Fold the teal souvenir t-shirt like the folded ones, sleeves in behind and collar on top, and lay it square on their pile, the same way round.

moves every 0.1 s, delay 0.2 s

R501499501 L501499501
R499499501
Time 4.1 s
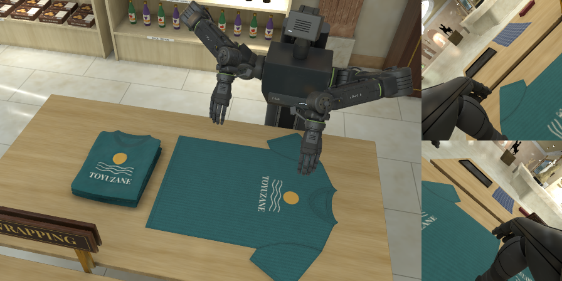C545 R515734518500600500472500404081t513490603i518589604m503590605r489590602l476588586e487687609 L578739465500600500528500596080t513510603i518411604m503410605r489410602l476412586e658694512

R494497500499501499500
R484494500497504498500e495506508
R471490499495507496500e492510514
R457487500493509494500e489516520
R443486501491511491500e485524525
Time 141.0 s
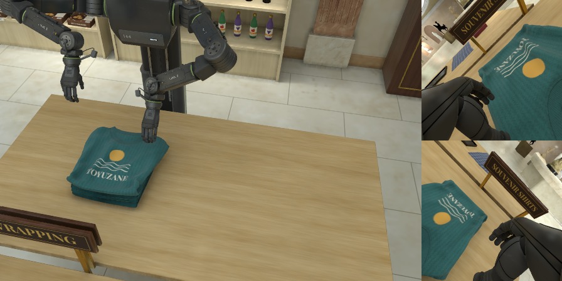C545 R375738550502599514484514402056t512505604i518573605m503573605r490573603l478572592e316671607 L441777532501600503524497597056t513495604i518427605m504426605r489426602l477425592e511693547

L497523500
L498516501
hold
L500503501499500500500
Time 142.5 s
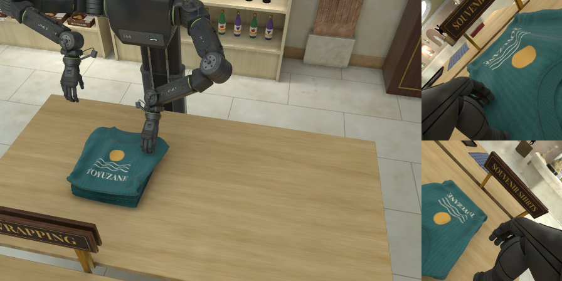C545 R375738550502599514484514402056t512505604i518573605m503573605r490573603l478572592e316671607 L439791532500600500525500597056t513495604i518427605m504426605r489426602l477425592e508705548

hold
L501501501
L500501501
L500501501
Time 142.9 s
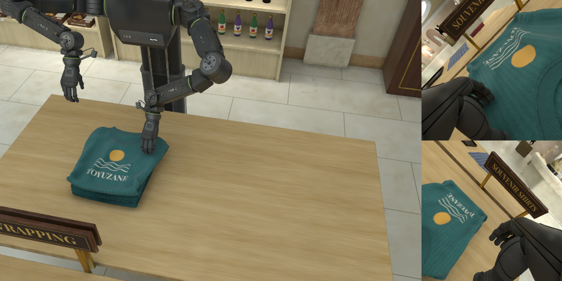C545 R375738550502599514484514402056t512505604i518573605m503573605r490573603l478572592e316671607 L439791532500600500525500597056t513495604i518427605m504426605r489426602l477425592e508705548

L500501501
hold
L501501501
hold
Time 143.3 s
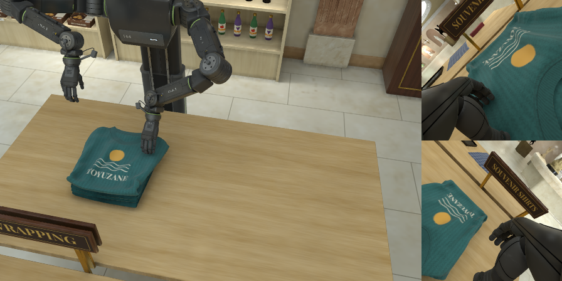C545 R375738550502599514484514402056t512505604i518573605m503573605r490573603l478572592e316671607 L439792532500600500525500597056t513495604i518427605m504426605r489426602l477425592e508705548

L501501501
L500501501
hold
hold
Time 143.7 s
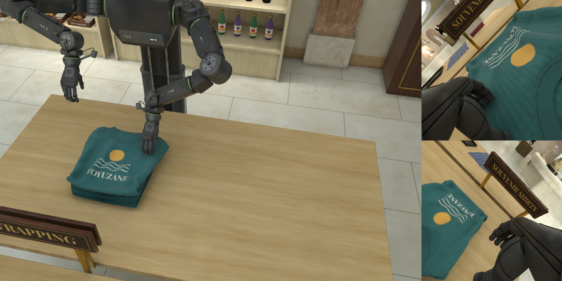C545 R375738550502599514484514402056t512505604i518573605m503573605r490573603l478572592e316671607 L439792532500600500525500597056t513495604i518427605m504426605r489426602l477425592e508706548

hold
L501500501
L501501501
L501502501
hold
L500502501
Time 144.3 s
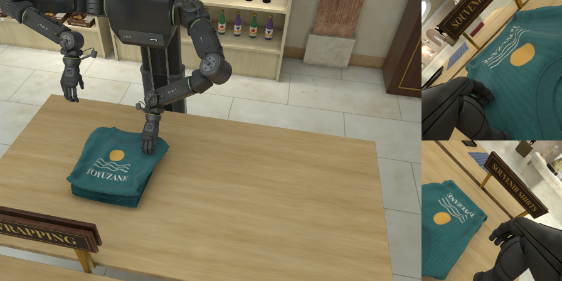C545 R375738550502599514484514402056t512505604i518573605m503573605r490573603l478572592e316671607 L439792532500600500525500597056t513495604i518427605m504426605r489426602l477425592e508706548

L500502501
L500503501
L501503500m500501500
L501503500
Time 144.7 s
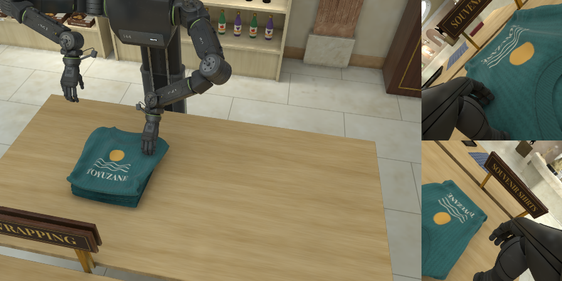C545 R375738550502599514484514402056t512505604i518573605m503573605r490573603l478572592e316671607 L439793532500600500525500597056t512495604i518427605m504426605r489426602l477425592e508707548

L501503501
L500500501
L500499501
Lt500499500
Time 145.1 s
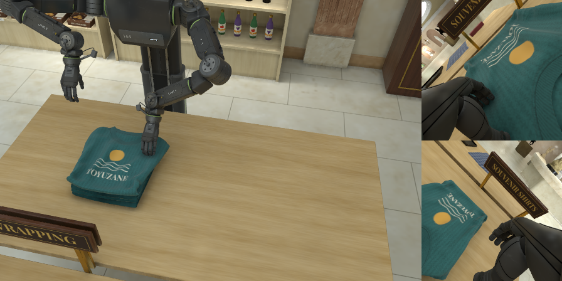C545 R375738550502599514484514402056t512505604i518573605m503573605r490573603l478572592e316671607 L439794532500600499525500597055t512495604i518427605m504427605r489426602l477425592e508707548

hold
hold
Li499500501
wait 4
L499500501
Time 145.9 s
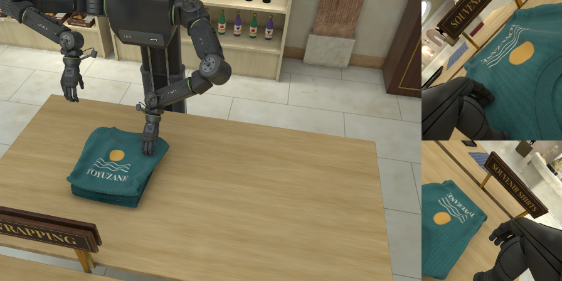C545 R375738550502599514484514402056t512505604i518573605m503573605r490573603l478572592e316671607 L439794532500600500525500597055t512495604i517427606m503427605r489426602l477425592e508707548

L498501501500499500500i501500499m499500500
L497501501
L496500501
L496500502500499500500
L495500502500498500500i500499500
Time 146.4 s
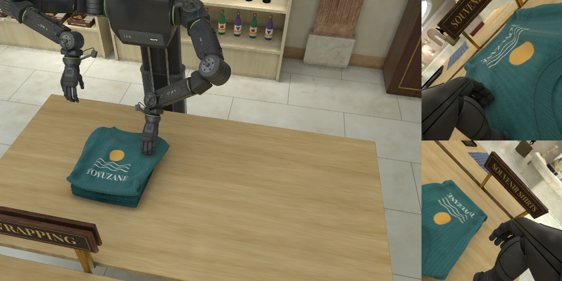C545 R375738550502599514484514402056t512505604i518573605m503573605r490573603l478572592e316671607 L439794532500600499524500597055t512495604i518427605m502427605r489426602l477425592e507707548

L495500502m501500500
L496501501m501500500
L496501501501499500500m501500501
L496500501501498501500m501499501
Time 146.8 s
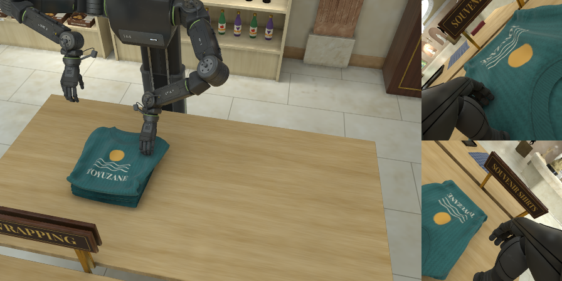C545 R375738550502599514484514402056t512505604i518573605m503573605r490573603l478572592e316671607 L437794532501600499523501597055t512495604i518427605m503427605r489426602l477425592e505708548

L496500501i500499501
L495501501500499500500
L495501501500499500500
L495500501500499500500m501500500
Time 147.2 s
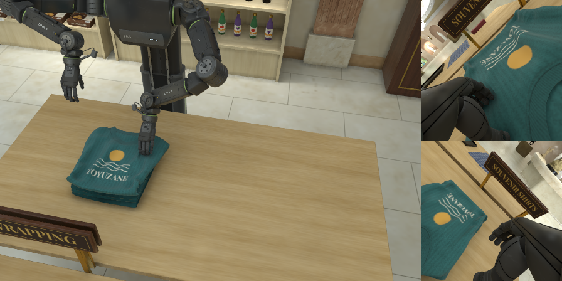C545 R376738550502599514484514402056t512505604i518573605m503573605r490573603l478572592e316671607 L436794532500600500521500598055t512494604i518426605m503427606r489426602l477425592e504709547

L496500501500499500500i501500500
L496500501500499500500
L497500501500499500500i501500499
L497501502
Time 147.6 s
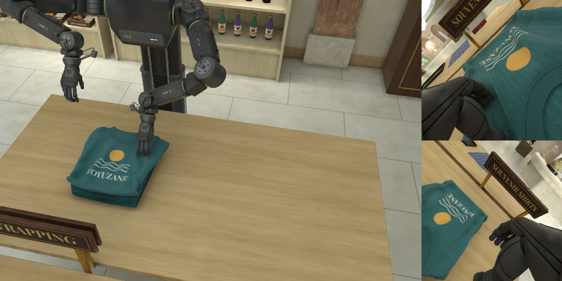C545 R375738550502599514484514402056t512505604i518573605m503573605r490573603l478572592e316671607 L434794532500600500519500598055t512494604i518426606m503427605r489426602l477425592e503709547

Li500500499
hold
L500500501
hold
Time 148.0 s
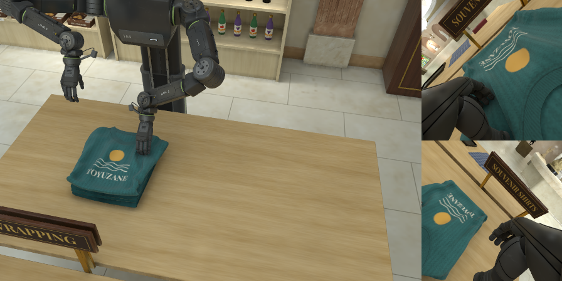C545 R375738550502599514484514402056t512505604i518573605m503573605r490573603l478572592e316671607 L433794533500600500518500598055t512494604i518426605m503427605r489426602l477425592e502710547

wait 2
L500498501
L500495501
L500490501
L500484501
L501478501
L501473501e505481497
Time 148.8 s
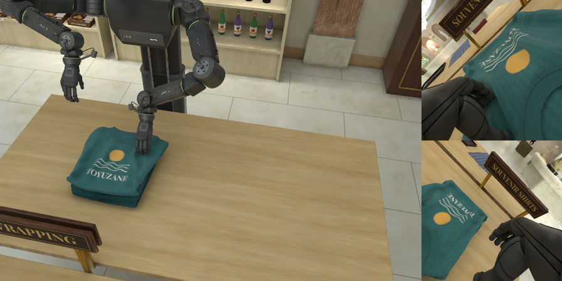C545 R375738550502599514484514402056t512505604i518573605m503573605r490573603l478572592e316671607 L433793533500600500519500598055t512494604i518427605m504427605r489426602l477425592e502709547

L502469501501500500500m499500500
L502468501
L505467502502499500500
L507468503502499500500
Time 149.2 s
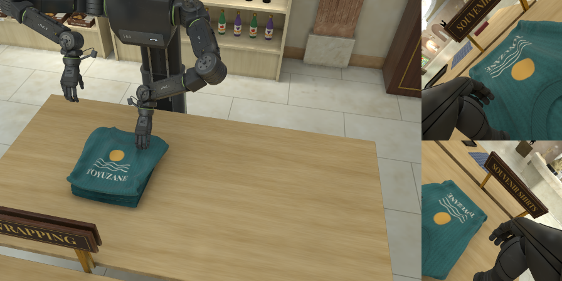C545 R375738550502599514484514402056t512505604i518573605m503573605r490573603l478572592e316671607 L433784533500600500519500598055t512494604i518427605m504427605r489426602l477425592e504704546

L510468504503499500500
L512468505503499500500e516478504
L514468505503499500500e516476505
L515468504503499500500e518477506
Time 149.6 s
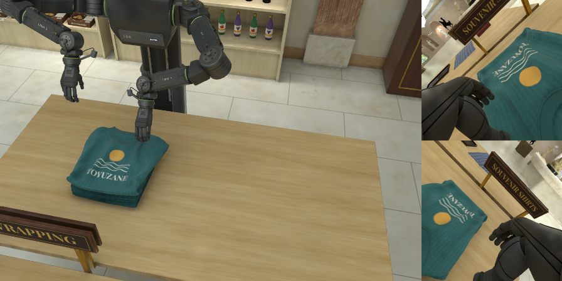C545 R375738550502599514484514402056t512505604i518573605m503573605r490573603l478572592e316671607 L435774533500600502518498598055t512494604i518427605m503427605r489426602l477425592e508697546

L514469504e515474507
L514468504503500500500e514468508
L513469503503500499500e513470508
L512468502503500499500e512473509
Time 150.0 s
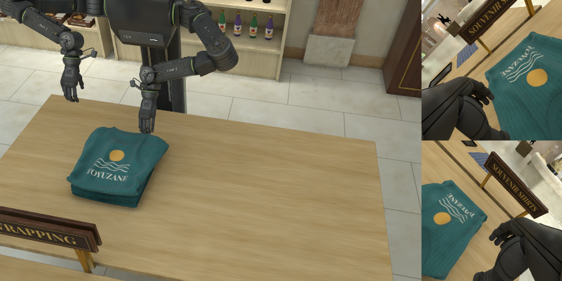C545 R375738550502599514484514402056t512505604i518573605m503573605r490573603l478572592e316671607 L440763534500600505517495598055t512494604i518427605m503427605r489426602l477425592e514689548

L512468502503499499500
L512468502504500499500
L512469501
L511470501503500500500e512478513
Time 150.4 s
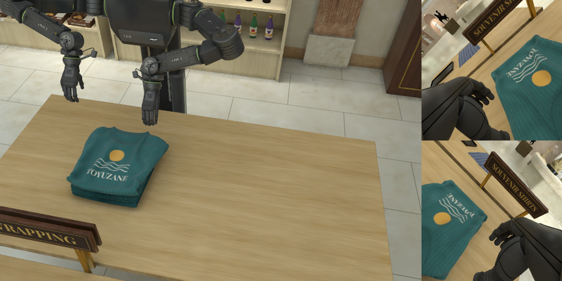C545 R375738550502599514484514402056t512505604i518573605m503573605r490573603l478572592e316670607 L444752535501600509516491598055t512494604i518427605m503427605r489426602l477425592e519680551

L510474501503500500500e508476512
L508478501e505480510
L506484501e504488507
L504489501501500500500e504493505
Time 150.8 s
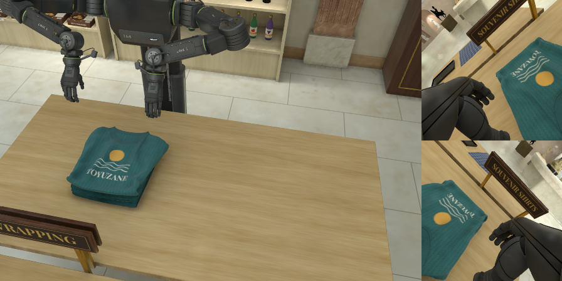C545 R376738550502599514484514402056t512505604i518573605m503573605r490573603l478572592e316671607 L448743535501599512516488598055t512494604i518427605m503427605r489426602l477425592e524673555

hold
hold
hold
hold
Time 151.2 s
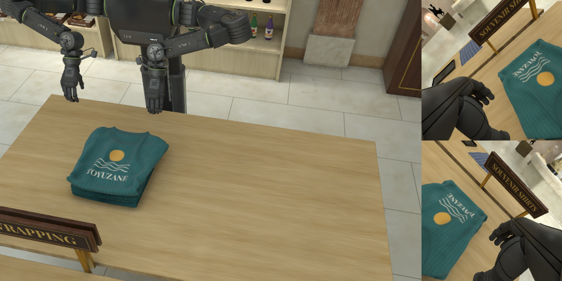C545 R375738550502599514484514402056t512505604i518573605m503573605r490573603l478572592e316671607 L449738535502599514516486598055t512494604i518427605m503427605r489426602l477425592e526669558

R500500500t500496500i500505500m500505500r500505500l500506498 L500500499t500505500i500495501m500495500r500495500l500496498
R500501498t500494500i500506500m500506500r500506500 L499501497t500506500i500494501m500494500r500494500l500495498
R501503493 L498503494
R501504489499500500500l499505498 L496504490499500500500
R501506484 L494506486
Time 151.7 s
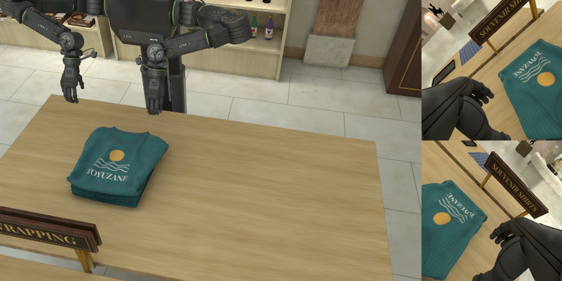C545 R375738549502599514484514402064t512501604i518578605m503578605r490578603l478576591e316671607 L449738534502599514516486598064t512499604i518421606m503422606r489422602l477423591e526669557

R501508481498501500500 L493508482498501500500
R501511476498501500500l499503499 L491510478498501500500
R502513473497501500500 L490512474497501500500
R502514470497501500500 L489514471
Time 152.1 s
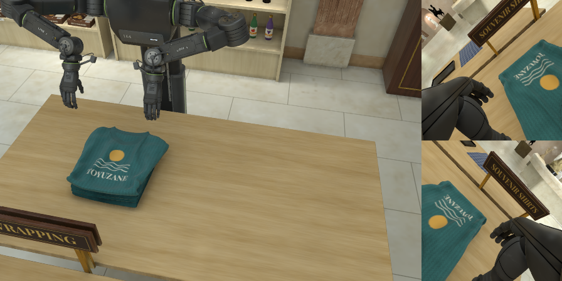C545 R375740544502599513483513402067t512499604i518579605m503579605r490579603l477578591e318672603 L447741529502599513517487598067t512500604i518421606m503421605r489421602l477421590e523671555

R502515469497501501500e514506479 L489515470497501500500e481507488
R502516468497501501500e516505479 L488516471497501500500
R501516469497501501500 L489516471497501500500
R501517469497501500500 L489517472497501501500
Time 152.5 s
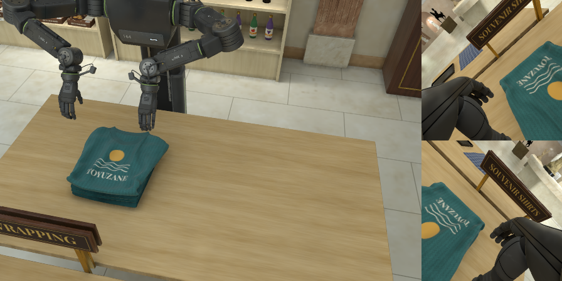C545 R375745533502599511482511402067t512499604i518579605m503579605r490579603l477580590e321674597 L443746519502599511518489598067t512500604i518421606m503421605r489421602l477421590e518673552

R501517470497501500500 L489517471497501501500
R502518470497501500500 L489518472497501501500
R502518470497501500500 L490518472497500500500
R501519470497501500500 L490518472497500500500e480513491
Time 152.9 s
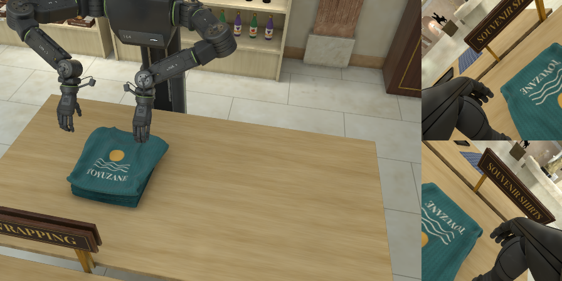C545 R375751522501600508481508402067t512499604i518579605m503579605r490579603l477580590e326677590 L438752509502600508519492598067t512500604i518421606m503421605r489421602l477421590e511677548

R501519471496501500500 L490519472497501500500e477512491
R501519471 L490519472497501500500
R501519470497501501500 L490519472497501501500
R501520468e523516483 L490520471497500501500
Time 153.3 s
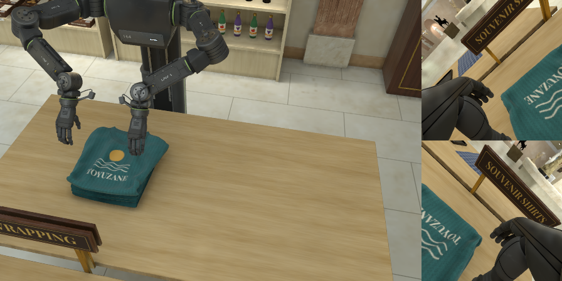C545 R375758511501600505480505402067t512499604i518579605m503579605r490579603l477580590e331682585 L434758499502600506520494598067t512500604i518421606m503421605r489421602l477421590e504681546

R501520467498500500500e525518482 L489520469
R501521466498500500500e527519483 L489521467e480514496
R501522466497500500500e519513489 L489521467498500500500e468524495
R501523468e530525485 L490523470498500500500
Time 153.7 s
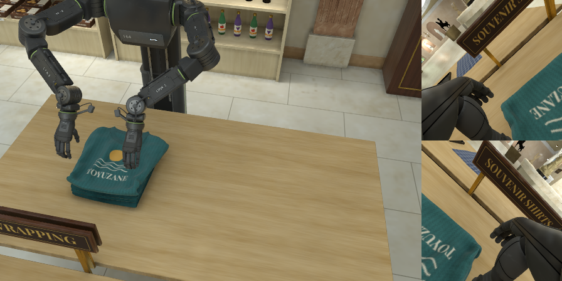C545 R375765500501600503480504402067t512499604i518579605m503579605r490579603l477580590e338687579 L430765489501600503520496598067t512500604i518421606m503421605r489421602l477421590e497687543

R501522471 L491523473497500500500
R501525477498500501500 L493525479
R501526484 L495526485
R501528492 L497528492
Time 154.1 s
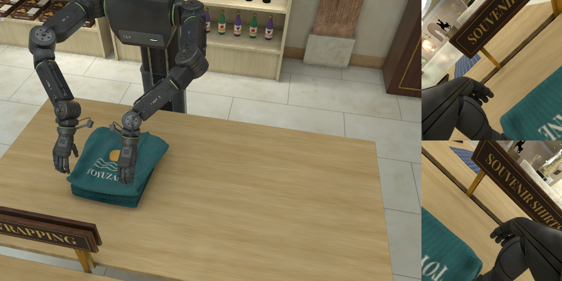C545 R374773489501600502480502402067t512499604i518579605m503579605r490579603l477580590e347694573 L426773478501600502520498598067t512500604i518421606m503421605r489421602l477421590e487695543

R501529497 L499529497
R500529500499500500500 L500529501
R500527502 L501527502
R500523502 L501523502
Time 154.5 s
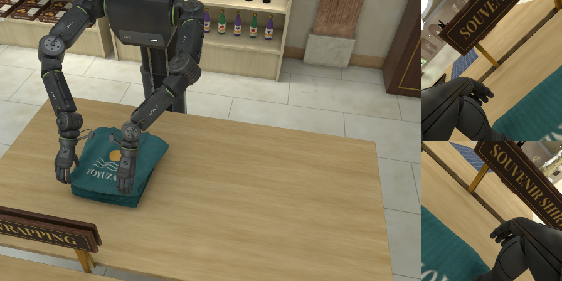C545 R374783486500600501480501402067t512499604i518579605m503579605r490579603l477580590e353703571 L425783475501600501520499598067t512500604i518421606m503421605r489421602l477421590e480703544

R500518502 L501518502499500500500
R500513502 L500513502
R501508502 L500509502
hold
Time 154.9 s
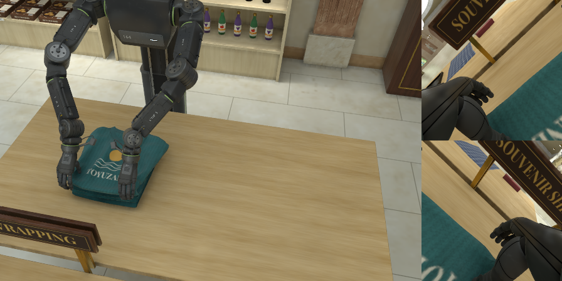C545 R374791485500600500480500402067t512499604i518579605m503579605r490579603l477580590e357710571 L425791475501600501520499598067t512500604i518421606m503421605r489421602l477421590e477710546

R500501502
R500500502
hold
hold
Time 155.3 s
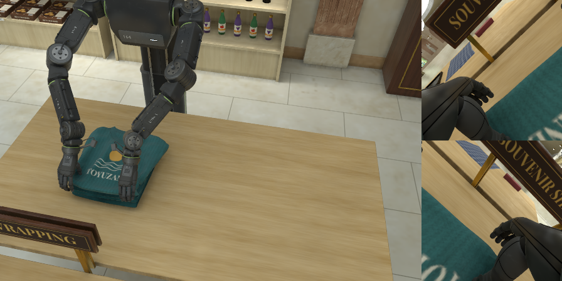C545 R374792485500600500480500402067t512499604i518579605m503579605r490579603l477580590e358711572 L425793475501600500520500598067t512500604i518421606m503421605r489421602l477421590e475712546

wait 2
L501500502
R500500502 L501501502
R500501502
R501502502 L500501502
R501502503 L500501502
L500502502
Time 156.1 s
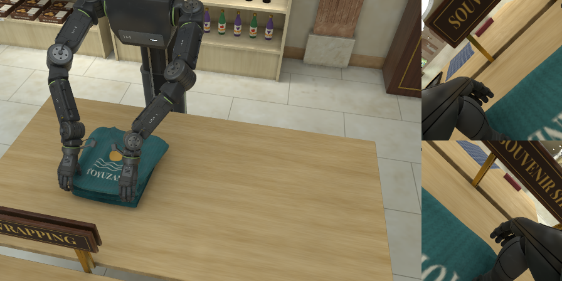C545 R374793485500600500480500402067t512499604i518579605m503579605r490579603l477580590e359712572 L425793475501600500520500598067t512500604i518421606m503421605r489421602l477421590e475712546

Rt500501501 L501502502
hold
R500500502 Lt501500501
hold
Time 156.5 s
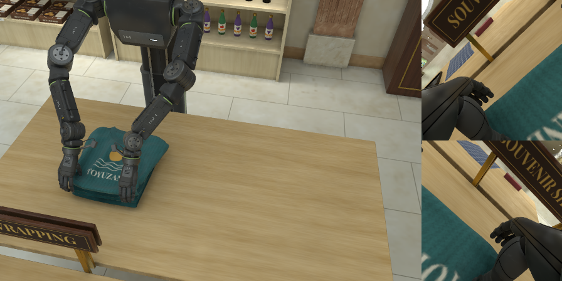C545 R374793486500600500480500402067t512499604i518579605m503579605r490579603l477580590e359712572 L425794475501600500520500598067t512501604i518421606m503421605r489421602l477421590e475713547

R500501502t501500500
Lt501500500
L500501502
hold
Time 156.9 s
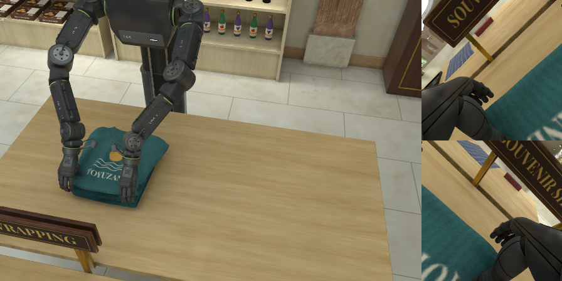C545 R374794486500600500480500402067t512500605i518579605m503579605r490579603l477580590e359713572 L425794475501600500520499598067t512500605i518421606m503421605r489421602l477421590e475713547

hold
hold
Lt502500500
hold
Rt500500499 L501500502t502500499
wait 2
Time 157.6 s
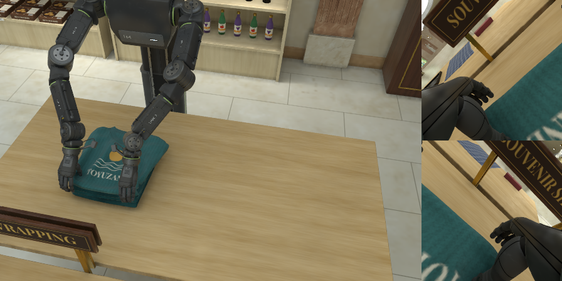C545 R374794486500600500480500402067t513500605i518579605m503579605r490579603l477580590e359713572 L425794475501600500520499598067t512501605i518421606m503421605r489421602l477421590e474713547

Lt502500500
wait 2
Rt501500501
hold
Lt502500501
hold
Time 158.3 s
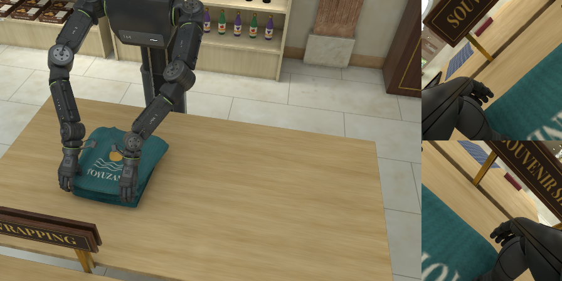C545 R374794486500600500480500402067t513499604i518579605m503579605r490579603l477580590e359713572 L425794475501600500520499598067t513501604i518421606m503421605r489421602l477421590e475713547

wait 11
Rt500502500i500496500m500496500r500498500l500497501 Lt501498500i500502500m500503500r500503500l500504501
Rt500504500i500494500m500495500r500496500l500496502 Lt500496500i500503500m500505500r500505500l500505502
Rm500495500 Li500503500l500505501
Rt500504500i500495500m500495500r500496500l500494501 Lt500496500i500503500m500505500r500505500l499504500
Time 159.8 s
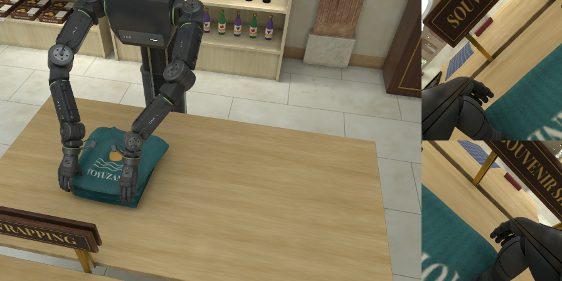C545 R374794486500600500480500402066t513500605i518579605m503578605r490579603l477580590e359713572 L425794475501600500520499598067t513500605i518421606m503421605r489421602l477422591e475713547

Rt500505500i500494500m500495500r500496500l500495501 Lt500495500i500503500m500505500r500505500
Rm500495500r500496500l500496500 Li500503500m500505500r500505500l499504500
Rt500505500i500495500m500495500r500496500l500500499 Lt501495500i500503500m500505500r500505500l500504500
Rt500505500i500495500m500495500r500495500l500501499 Lt501494500i500503500m500505500r500505500l500505500
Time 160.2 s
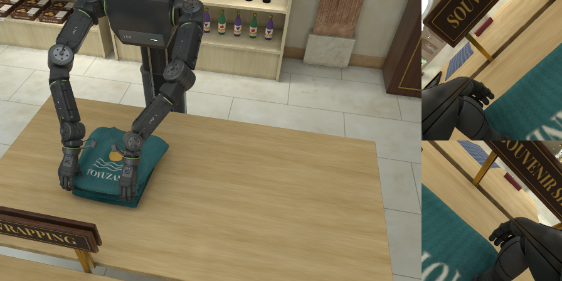C545 R374794486500600500480500402057t512502604i518571605m503572605r490574603l477571593e359713572 L425794475501600500520499598060t512499604i518425606m503428605r489427602l477429592e474713547

Rt500505500i500495500m500495500r500495500l499502498 Li500503500m500505500r500505500l500504500
Rt500505500i500495500m500495500r500495500l499503498 Lt500494501i500503500m500506500r500505500l500504500
Rt500506500i500495500m500495500r500495500 Lt500494501i500504500m500505500r500505500l500504500
Rt500506500i500495500m500495500r500495500l500498499 Lt500494500i500504500m500506500r500505500l500504500
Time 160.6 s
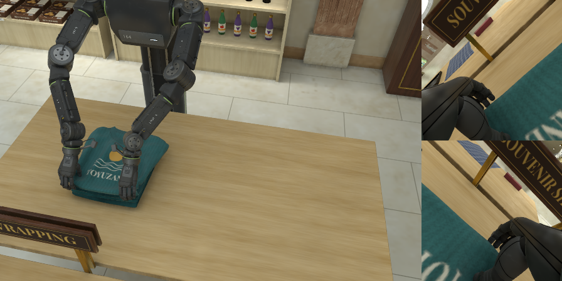C545 R374794486500600500480500402048t512505604i517565605m503566605r490568603l478569593e359713572 L425794475501600501520499598053t512497604i518428606m503434606r489433602l477434592e474713547

Rt500506500i500495500m500495500r500494500l500495500 Lt501496500i500504500m500506500r500505500l500504500
Rt500506500i500495500m500495500r500494500l500495500 Lt501496500i500505500m500506500r500505500l500505500
R501500501t500506500i500495500m500495500r500494500l500495500 Lt501494500i500505500m500506500r500505500l500505500
Rt500506500i500495500m500495500r500494500l500495500 Li500506500m500506500r500505500l500505500
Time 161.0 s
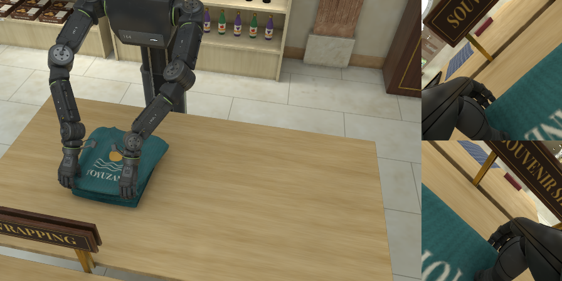C545 R374794486500600500480500402039t512508604i517559605m503560605r490562603l477568592e359713572 L425794475501600501520499598045t512495605i518433606m503440606r489439602l477439592e474713547

Rt500506500i500495500m500495500r500494500l500495500 L501501501i500506500m500506500r500505500l500506500
R500501501t500506500i500495500m500495500r500494500l500495500 Lt500494500i500507500m500506500r500505500l500506500
Rt501507500i500495500m500495500r500494500l500495500 Lt500493500i500507500m500506500r500505500l500506500
R500500501t501507500i500495500m500495500r500494500l500495500 L501500501i500507500m500506500r500505500l501506500
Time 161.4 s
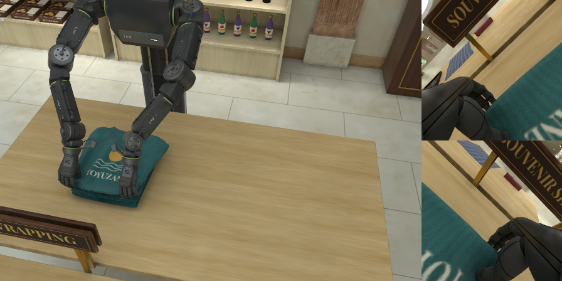C545 R375794486500600500480500402029t512512605i517553605m503554605r490555603l477561592e359713572 L425794475501600501520499598038t512494604i518439606m503448606r490445602l476445592e474713547

R500500501t501508500i500494500m500495500r500494499l500495500 Lt500492500i500507499m500506499r500505500l501506500
Rt500508500i500494500m500495500r500494499l500495500 Lt501491500i500507499m500506499r500505500l500506500
Rt500509500i500494500m500495500r500494500l500495500 L501501501t501491500i500506500m500506500r500506500l500506500
R500501501t500505499i500493499m500495500r500495500l500495500 Lt501490500m500505500r500506500l500506500
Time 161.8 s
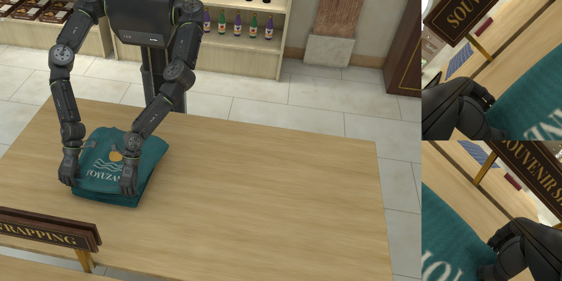C545 R375794486500600500480500402021t512515605i518548606m503548605r490548603l477556592e359713572 L425794475501600501520499598028t512492605i518448606m503454606r489451602l477453592e474713547

Ri500493498m500495500r500495500l500495500 Lt500490500i500505500m500505500r500506500
R500501501i500494498m500494500r500495500l500495500 Lt500495500i500506500r500506500
Rt501514498i499495498m500498499l500492500 Li500506499
Rt503528493i499490496m501496497l501492500 Li500506499
